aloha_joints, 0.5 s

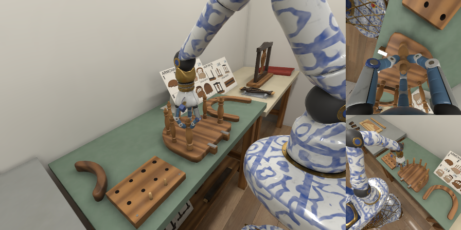R joints -33 25 -31 115 19 45 -6, 464 54 163, 0 1 -100, 100 -5 0, 19, tips 0 -17 146, 15 9 146, -15 9 146. Torso joints 569. Base. Camera 85 533 537, 61 -64 -47, -75 -65 -9
[-0.581, 0.441, -0.545, 2.005, 0.330, 0.784, -0.108, 0.13, 0.000, -0.017, 0.146, 0.015, 0.009, 0.146, -0.015, 0.009, 0.146, 0.569, 0.000, 0.000, 0.000]

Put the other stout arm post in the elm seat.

[-0.570, 0.460, -0.532, 2.012, 0.346, 0.758, -0.120, 0.15, 0.000, -0.019, 0.146, 0.017, 0.009, 0.146, -0.016, 0.010, 0.146, 0.569, 0.000, 0.000, 0.000]
